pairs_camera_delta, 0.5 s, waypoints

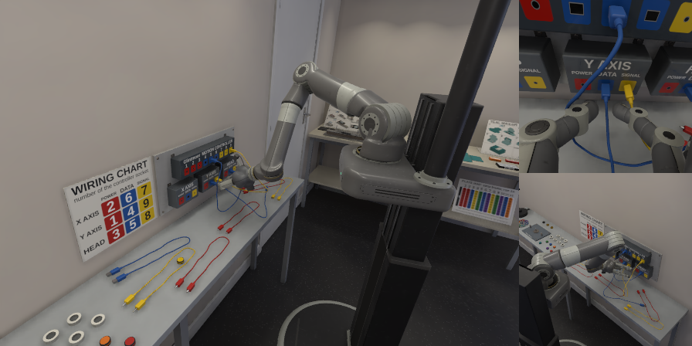R -163 43 1239, -76 21 61, 51 -37 78, 17, tips 0 -21 176, 30 123 158, 0 19 178, -30 123 159. Base. Camera 1523, 6 -91 -41

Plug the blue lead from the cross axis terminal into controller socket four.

position x=+104 y=-18 z=-33 rotation rx=-12.4 ry=-4.2 rz=-9.5 grip=+3 thumb thumb_x=+0 thumb_y=-2 thumb_z=+0 index index_x=+0 index_y=+2 index_z=-2 middle middle_x=+0 middle_y=+1 middle_z=+0 ring ring_x=+0 ring_y=+2 ring_z=-2 | base forward=+0 left=+0 turn_left=+0.0
